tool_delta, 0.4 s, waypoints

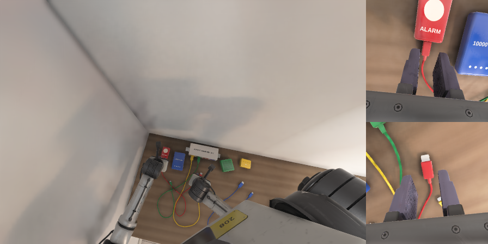R 92 846 -3, 13 96 26, 89 0 -46, 31. L -121 832 90, 7 95 29, 97 0 -24, 22. Base. Head -29 69. Camera 896, 0 93 36, 100 0 0

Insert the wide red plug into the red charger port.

R493500533500500500500 L502498501 B500500500 E501500
